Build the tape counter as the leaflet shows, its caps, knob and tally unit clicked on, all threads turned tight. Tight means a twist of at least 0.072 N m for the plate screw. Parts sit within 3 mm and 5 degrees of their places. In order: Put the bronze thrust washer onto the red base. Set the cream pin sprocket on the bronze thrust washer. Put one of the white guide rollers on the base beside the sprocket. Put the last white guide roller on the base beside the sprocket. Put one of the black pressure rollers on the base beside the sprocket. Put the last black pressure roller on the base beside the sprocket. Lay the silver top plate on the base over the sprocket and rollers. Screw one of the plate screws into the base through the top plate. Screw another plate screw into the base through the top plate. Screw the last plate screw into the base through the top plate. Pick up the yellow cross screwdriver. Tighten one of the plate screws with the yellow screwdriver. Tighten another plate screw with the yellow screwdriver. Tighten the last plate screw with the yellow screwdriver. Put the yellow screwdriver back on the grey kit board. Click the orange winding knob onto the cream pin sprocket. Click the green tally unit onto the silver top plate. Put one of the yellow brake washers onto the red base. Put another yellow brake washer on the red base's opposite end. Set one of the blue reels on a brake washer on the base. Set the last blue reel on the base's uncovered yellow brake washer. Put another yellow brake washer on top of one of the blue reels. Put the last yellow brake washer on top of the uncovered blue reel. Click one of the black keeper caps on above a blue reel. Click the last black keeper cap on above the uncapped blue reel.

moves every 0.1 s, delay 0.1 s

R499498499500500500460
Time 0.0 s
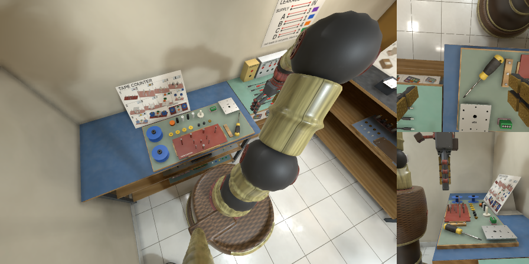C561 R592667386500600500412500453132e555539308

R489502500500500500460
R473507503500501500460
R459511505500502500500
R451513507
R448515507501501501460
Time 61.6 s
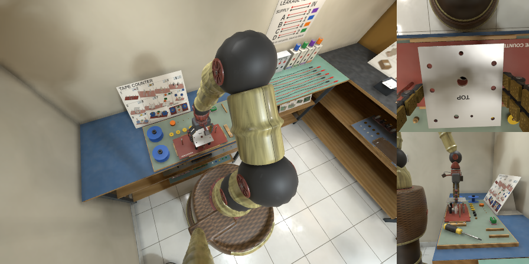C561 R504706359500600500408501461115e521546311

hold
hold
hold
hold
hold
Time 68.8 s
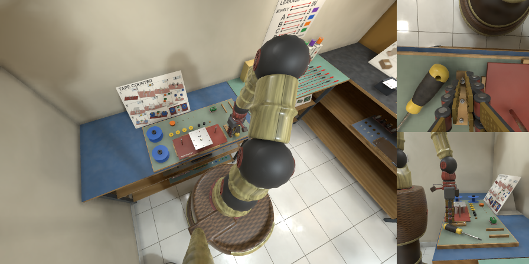C561 R555716371500600500411500454008e546553323

R479482489500495500500
R468484483500493500500
R461484480500492500500
R458485479500492500500
R458486478500491501500
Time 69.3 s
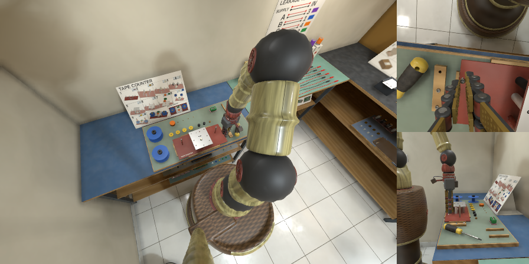C561 R540707364501600501417501444008e536546312

R458486478499491501500
R459486479499492501500
R459487479499492501500
R461492479499492501500
R465497482500492502500
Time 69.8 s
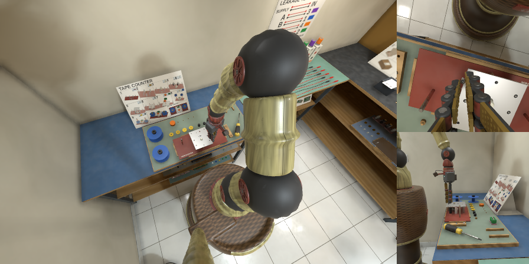C561 R518700353502600501427502432008e528541301

R475505487500494502500
R485510492499497501500
R494508496
hold
hold
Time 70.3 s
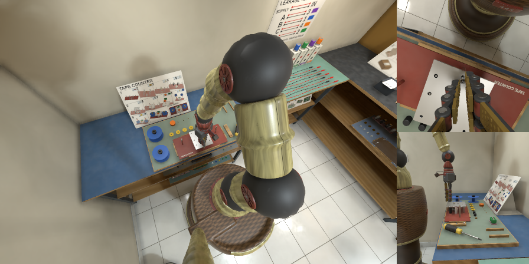C561 R508703348501600500432501427008e524542302

hold
R501499499500500501500
hold
R501500499
R501501499501500501500
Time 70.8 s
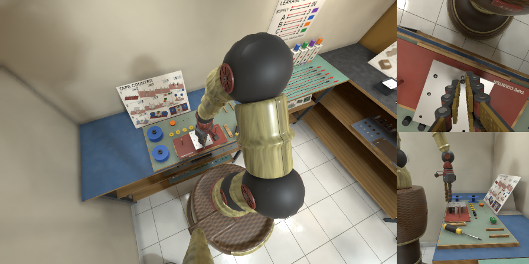C561 R508704348500600500432500427008e524542302

R502502499
R502503499
R501503499
R500504499
hold
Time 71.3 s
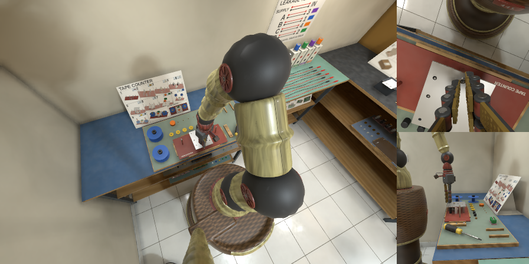C561 R508706347499600501432500427008e524544303

R501500499
hold
hold
hold
R502499500500523500500
R503499501499547499500
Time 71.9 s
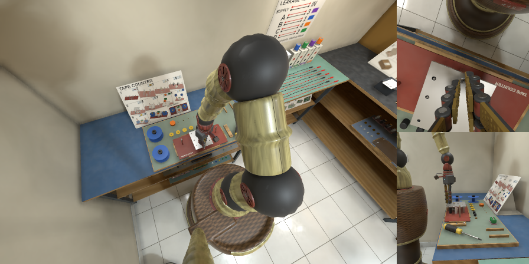C561 R508706348499600501422500437008e524544304

R503498501499556500500
R504498500500556500500
R504498499500556500500
R503498499500556500500
R503498498500557500500
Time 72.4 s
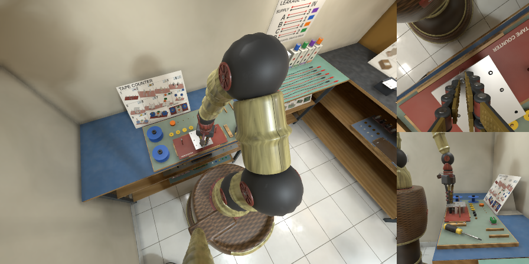C561 R510706348500600500407500537008e524544304

R503498497500557500500
R502498497500556500500
R502498497500556500500
R501498496500556500500
R501498496500556500500
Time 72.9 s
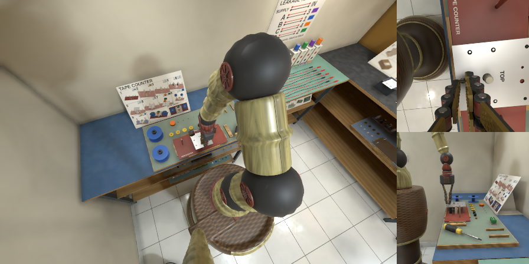C561 R511706347500600500488499599008e525543304

R500498496500556500500
R499498496500556500500
R499498497500556500500
R499498497500552500500
R499498498500533500500
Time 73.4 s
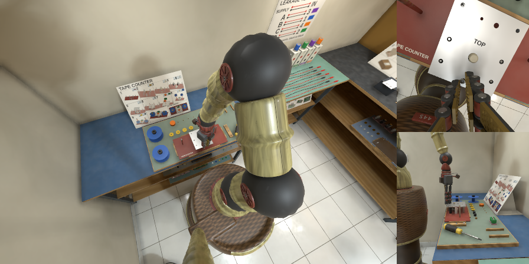C561 R510706345500600501580499561008e525543303

hold
hold
hold
R501498499500500501506
hold
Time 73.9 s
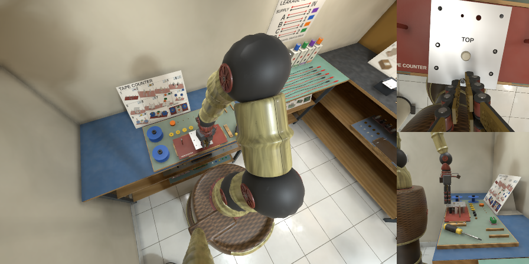C561 R510707345500600501585500552008e524543303

R501498499500500500500
hold
hold
hold
R501499501500487500500
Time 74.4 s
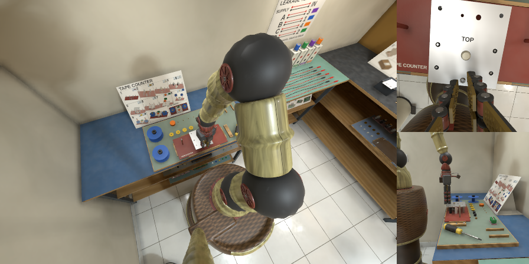C561 R510706345500600501585500552014e525543303

R501499502500463500500
R502499502500446500500
R502499502500441500500
R501499502500441500500
R500499502500441500500
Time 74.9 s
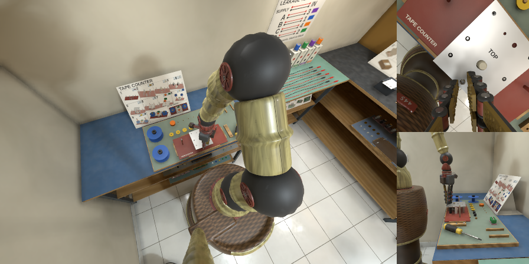C561 R510706346500600501510499600014e524543304

R500499501500441500500
R500499501500441500500
R499499501500441500500
R499499501500441500500
R499499500500441500500
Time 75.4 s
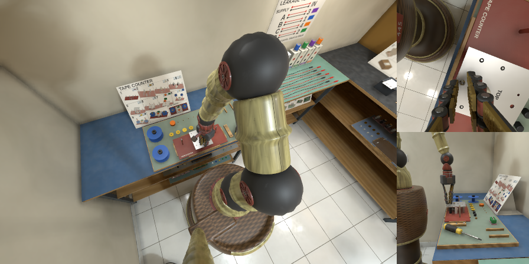C561 R509707347500600501415500552014e524544305

R499498499500441500500
R499498499500440500500
R500499499500440500500
R500499499500441500500
R500499499500441500500
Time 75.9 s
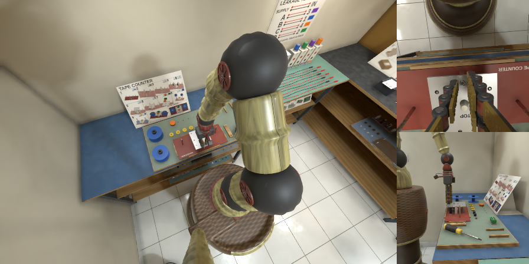C561 R509707347500600501416500445014e524543305

R499499498500441500500
R499499497500441500500
R500499497500441500500
R501499497500441500500
R501499497500441500500
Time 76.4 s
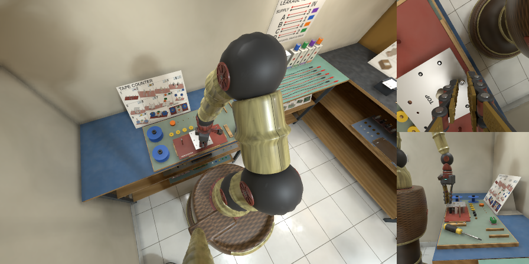C561 R508707346500600500513500401014e523544304

R501499497500441500500
R502499497500441500500
R503499497500441500500
R503498498500441500500
R503498498500441500500
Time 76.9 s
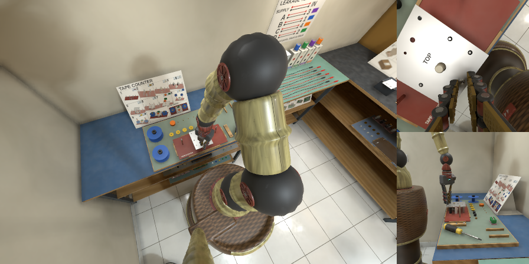C561 R509707345500600500595500469014e524543304

R503499499500454500500
R502499499500478500500
hold
hold
R501499500500500501493
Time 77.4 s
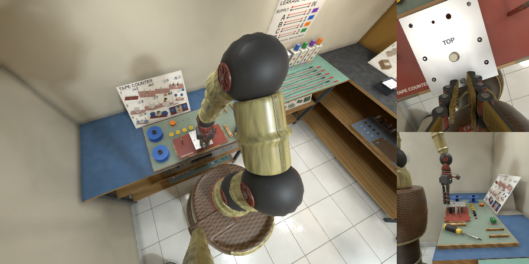C561 R509707345500600500599499510014e524543304

hold
hold
hold
hold
hold
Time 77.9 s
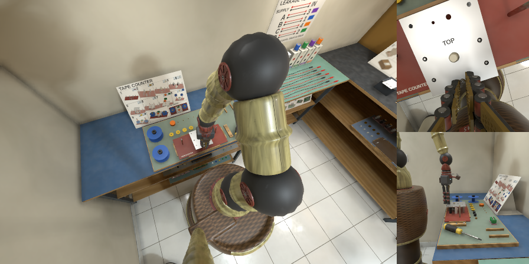C561 R509707345500600500599500510008e524543304

hold
R501498499500500500497
R501498499500504500500
R499498499500525500500
R498498500500547500500
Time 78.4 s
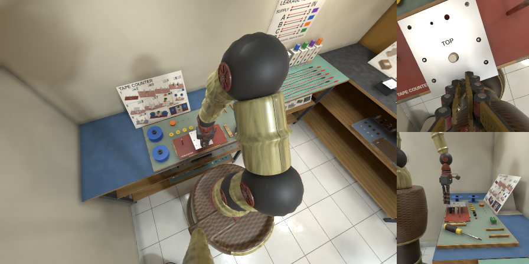C561 R509707345500600500600500494008e524543304

R498498500500557500500
R498498501500559500500
R499498502500560500500
R499498502500560500500
R500498502500559500500
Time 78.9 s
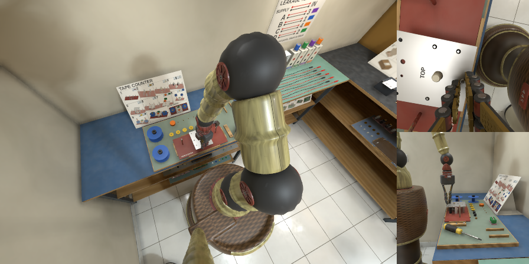C561 R508707346500600500540500408008e523544304

R501498502500559500500
R501498502500559500500
R502498502500559500500
R503498502501559500500
R503498502500559500500
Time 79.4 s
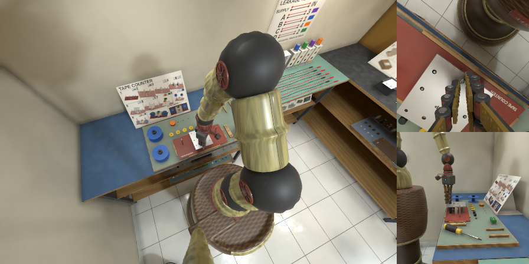C561 R508707347500600501435500424008e523544305

R503498501500559500500
R503498500500560500500
R504498500500559500500
R504498499500559500500
R503498498500559499500
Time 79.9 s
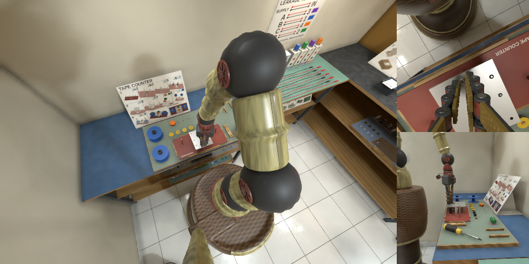C561 R509707348500600500403500526008e524544306

R503498498500559500500
R502498497500559500500
R502498497500560500500
R501498496500560500500
R501498496500559500500
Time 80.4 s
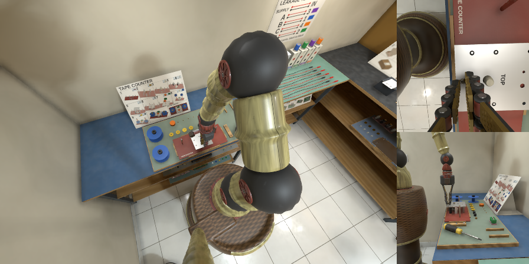C561 R511707347500600500482500598008e524544305

R500498496500559500500
R499498496500559500500
R499498497500559500500
R498498497500555500500
R499498498500534500500
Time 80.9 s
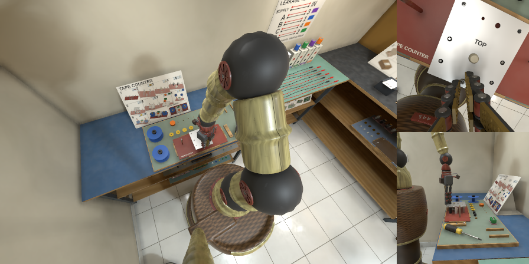C561 R510707345500600500580500561008e524543304

R500498499500512500500
hold
hold
hold
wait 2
R501497499
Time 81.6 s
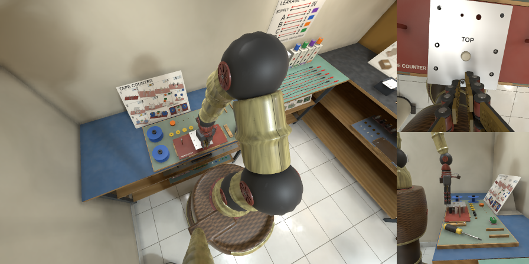C561 R510707345500600500585500552008e524543304

hold
hold
R501497499500500501506
hold
hold
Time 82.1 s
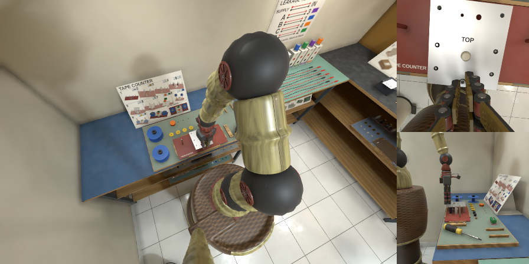C561 R510707345500600500585500552008e524543304

hold
hold
hold
R501499500500487500500
R502499501500463500500
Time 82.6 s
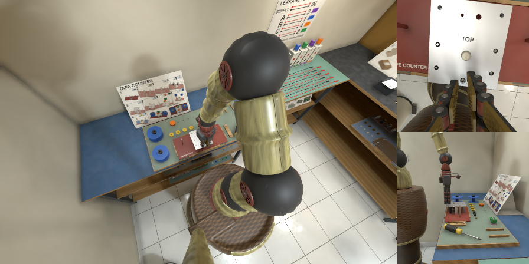C561 R510707345500600500581500558014e524543304

R502499502500446500500
R501498503500441500500
R501498502500441500500
R501499502500441500500
R500499501500441500500
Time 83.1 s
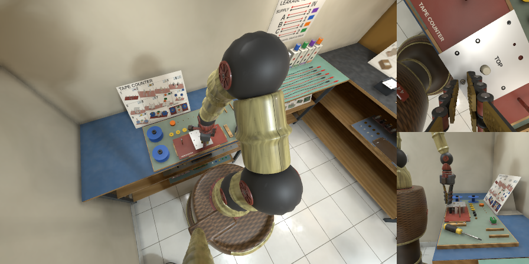C561 R510707347500600500487500599014e524543305

R499498501500441500500
R499498501500441501500
R499499500500441501500
R499499500500441500500
R499499500500440500500
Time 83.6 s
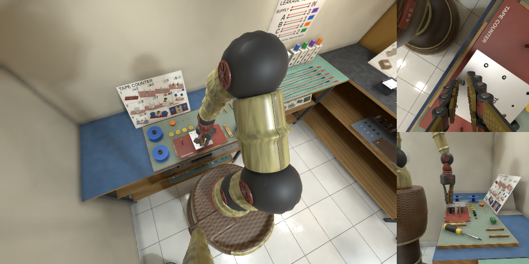C561 R509707347500600501405500532014e524543305

R499499499500440500500
R500499499500441500500
R500499498500441500500
R500498498500441500500
R499498498500441500500
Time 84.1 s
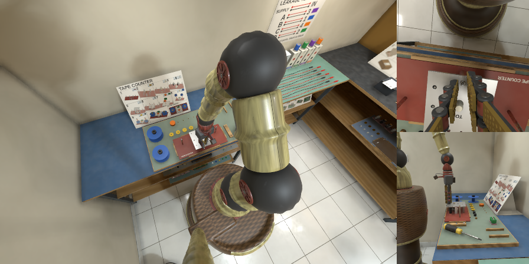C561 R509707347500600500431500428014e523543305

R499499498500441500500
R500499498500441500500
R501499497500441500500
R501499497500441500500
R501499497500441500500
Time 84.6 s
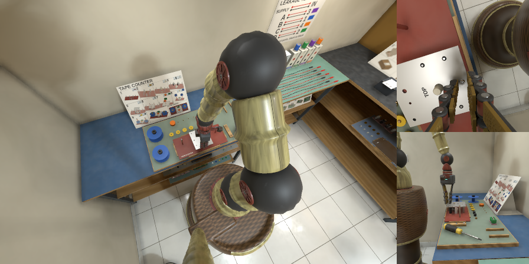C561 R508707346500600500535500406014e523543304

R502498497500441500500
R502498497500441500500
R503499498500441500500
R504499499500441500500
R503499499500454500500
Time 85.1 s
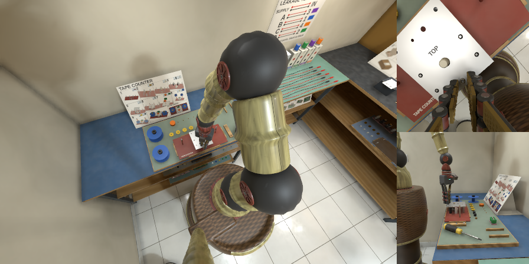C561 R509707345500600501600500491014e524543304

R502499499500478500500
hold
hold
hold
hold
R501498499500500501493
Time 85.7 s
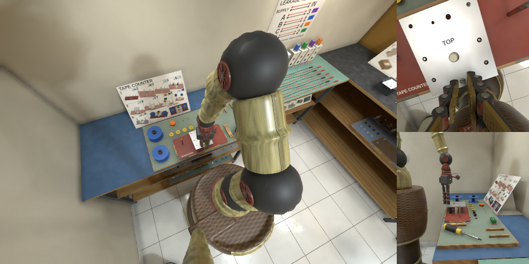C561 R509707345500600501600500510014e524543304

hold
R501499499500500500500
hold
hold
hold
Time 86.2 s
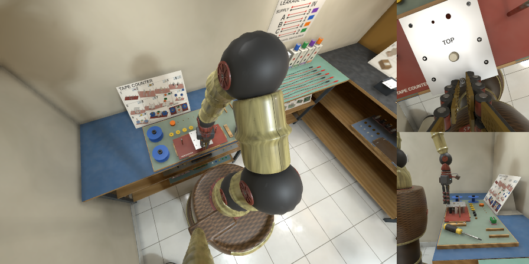C561 R509707345500600501599500510009e524543304

hold
hold
R500498500500513500497
R499498500500537500500
R498498500500554500500
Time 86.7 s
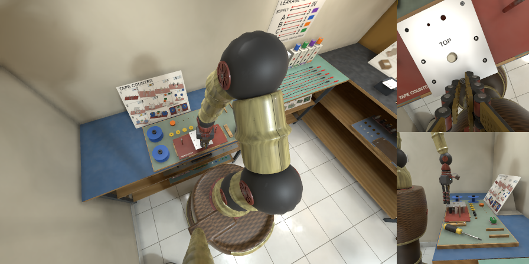C561 R509707345500600500599500485008e523543304

R498498501500559500500
R499498502500559500500
R500498502501559500500
R501498502501559500500
R501498502500559501500
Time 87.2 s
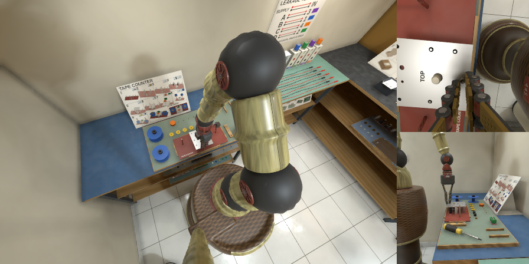C561 R508707346500600501530501404008e523543304

R502498502500560500500
R503498502500560500500
R503498502500559500500
R504498501500559500500
R504498500500559500500
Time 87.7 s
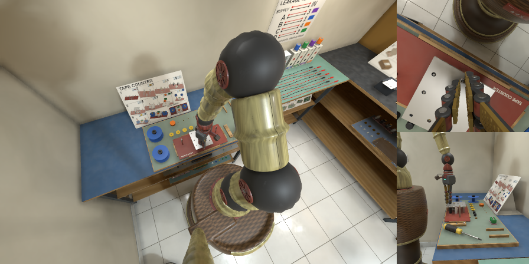C561 R508707348500600501426500432008e523544305

R504498500500559500500
R504498499500559500500
R504498498500559500500
R504498498500559500500
R503498497499560500500
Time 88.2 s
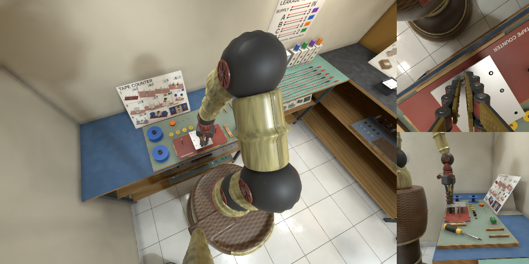C561 R510707348500600501407499536008e524544305

R503498496499560500500
R502498496500559500500
R501498496500559500500
R500499496500559500500
R500499496500559500500
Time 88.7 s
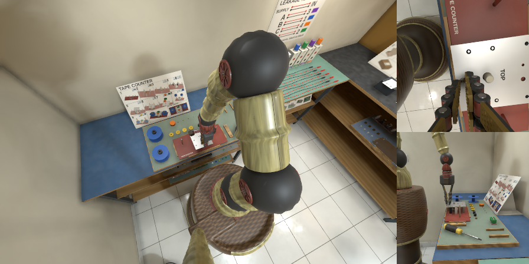C561 R511707347500600501493499600008e524543305

R499499496500559500500
R498499496500559500500
R498499497500559500500
R498499498500546501500
R499499499500522501500
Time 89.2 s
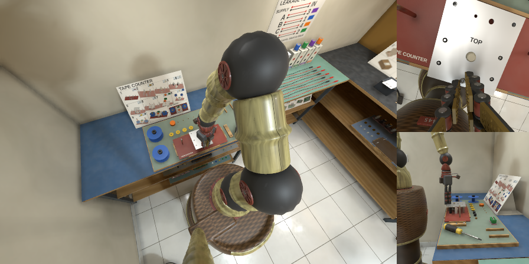C561 R510707345500600500583500556008e524543304

R500499499500506500500
hold
hold
hold
R500499500500499501506
hold
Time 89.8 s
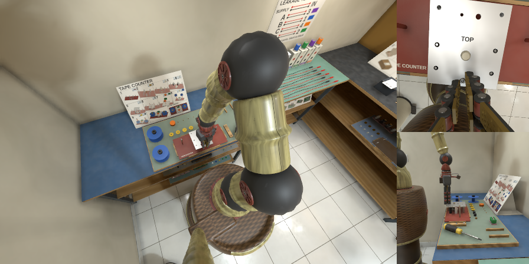C561 R510707345500600500586500552008e524543304

hold
hold
hold
R501499499
R502498499500487500500
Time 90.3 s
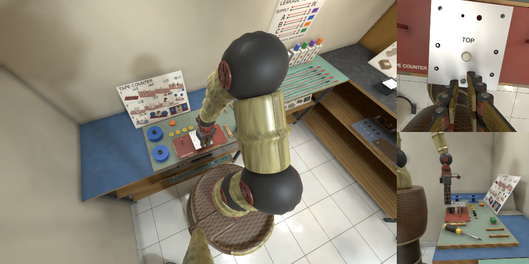C561 R510707345500600500585500552014e524543304

R503498501500463500500
R502498502500446500500
R501498502500442500500
R501498502500441500500
R501498502500441500500
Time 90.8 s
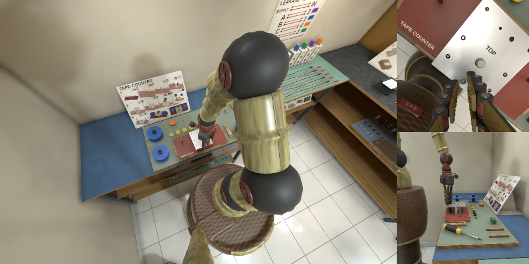C561 R510707346500600500521500598014e524543305

R500498502500441500500
R499499501500441500500
R499499501500440501500
R499499500500440501500
R499499500500441500500
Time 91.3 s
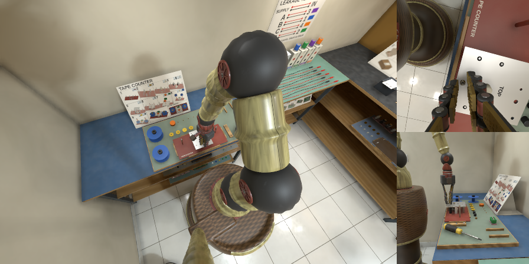C561 R510707347500600501420500561014e524543305

R500499499500441500500
R499498499500441500500
R499498499500441500500
R500499499500441500500
R500499498500441500500
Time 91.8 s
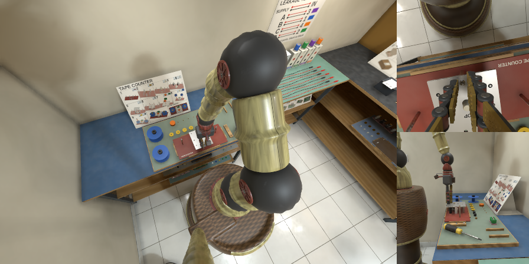C561 R509707347500600500411500455014e523543305

R500499498500441500500
R500499498500441500500
R500499497500441500500
R500498497500441500500
R500498497500441500500
